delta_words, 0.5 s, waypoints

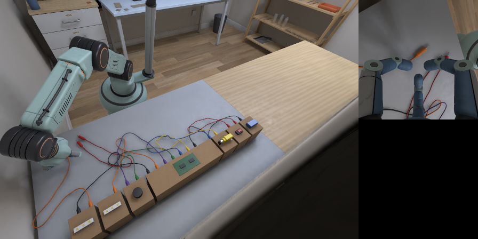R -400 585 283, -25 91 34, 48 -18 86, 24, tips 0 -20 133, 17 10 132, -17 10 133. Base. Camera 636, 5 78 63, 100 -6 0

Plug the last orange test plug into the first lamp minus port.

R left 13 down 48 away 16 tipaway 1 ccw 3 tipright 1 open 1t500500500i500500501m500500500 B500500500
